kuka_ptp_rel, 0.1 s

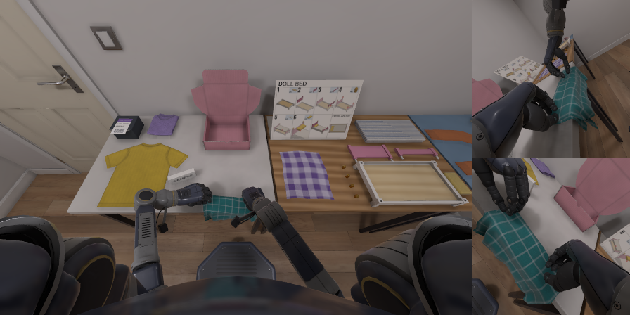R joints -21 -20 -11 110 -13 -53 15, 327 -50 795, 0 0 -100, 94 33 0, 9, tips 15 35 124, 21 59 125, 4 59 125, -13 60 121, -27 61 109. L joints 1 -10 20 91 65 -88 -99, 338 128 799, 14 -39 -91, -30 86 -42, 4, tips 16 -38 124, 21 -57 125, 4 -57 125, -12 -58 122, -28 -60 110. Torso joints 637. Base. Head 0 56. Camera 102 0 1486, 56 0 -83, 0 -100 0

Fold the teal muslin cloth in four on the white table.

R: PTP_REL {A1 -0.01, A2 -0.06, A3 -0.18, A4 0.01, A5 -0.20, A6 0.00, A7 0.22}
R: GRIP(11.4)
R: SET_thumb({thumb_x -0.1, thumb_y -0.9, thumb_z 0.7})
L: PTP_REL {A1 0.04, A2 -0.01, A3 0.07, A4 -0.04, A5 0.01, A6 -0.08, A7 -0.09}
L: GRIP(10.8)
